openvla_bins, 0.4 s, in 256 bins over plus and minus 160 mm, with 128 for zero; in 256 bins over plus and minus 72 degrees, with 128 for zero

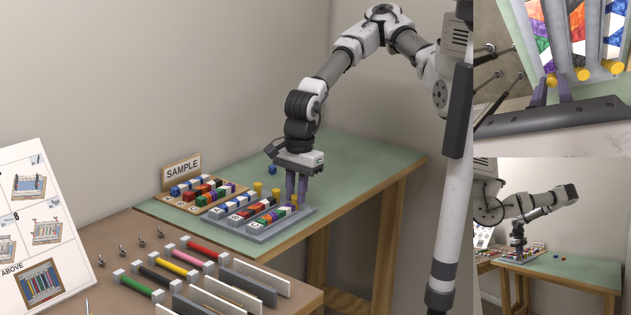R 138 92 1575, -3 93 37, -77 -26 59, 20. Base. Camera 701, 1 -93 -36

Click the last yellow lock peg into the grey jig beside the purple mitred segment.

129 131 129 128 128 128 34 128 128 128
